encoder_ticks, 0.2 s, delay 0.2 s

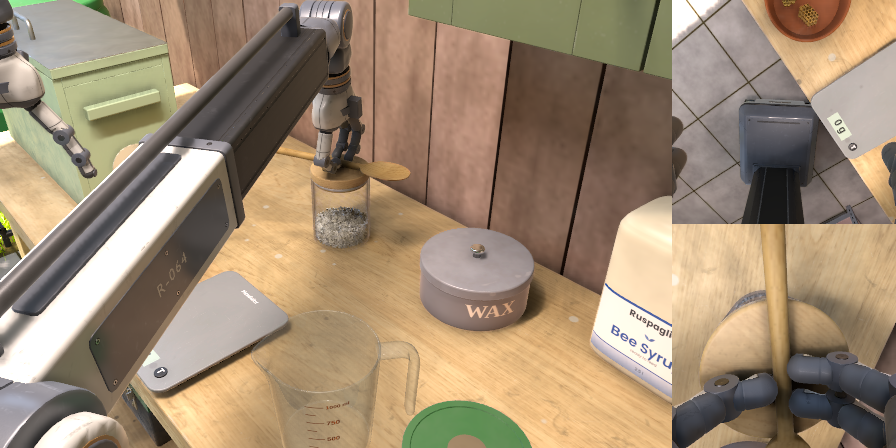R joints 19 96 275 -1 -86 11, 741 -417 144, 16 -7 -99, 85 -51 17, 6, tips 0 -13 128, 12 10 131, -12 10 130. L joints -21 111 124 0 -111 111, 522 -14 264, 0 0 -100, 0 -100 0, 126, tips 0 75 145, 12 -74 147, -12 -74 147. Torso joints 681. Camera -200 -389 619, 85 -2 -53, -3 -100 -3
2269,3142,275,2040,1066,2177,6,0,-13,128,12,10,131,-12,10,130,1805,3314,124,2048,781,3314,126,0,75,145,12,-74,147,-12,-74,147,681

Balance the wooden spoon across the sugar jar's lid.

2269,3138,275,2040,1068,2176,14,0,-18,128,12,15,131,-12,15,130,1805,3315,124,2048,780,3314,126,0,75,145,12,-74,147,-12,-74,147,680
